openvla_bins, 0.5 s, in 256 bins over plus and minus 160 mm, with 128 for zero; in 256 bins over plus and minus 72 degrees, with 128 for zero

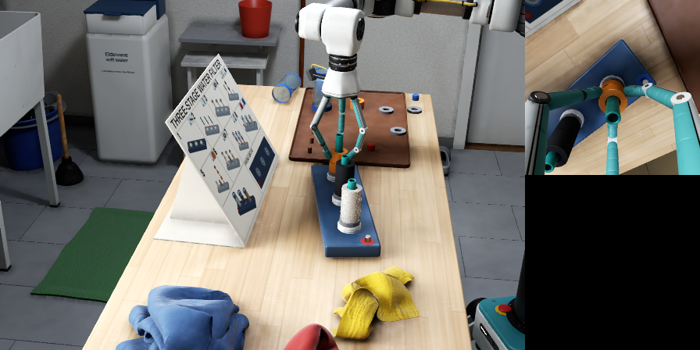R 172 -49 1696, 1 89 46, 94 -16 31, 34, tips 0 -23 199, 21 12 199, -21 12 199. Base. Camera 1642, 0 -89 -46

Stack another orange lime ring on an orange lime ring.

128 117 121 128 128 128 60 128 120 130 138 134 131 118 134 131 128 128 128
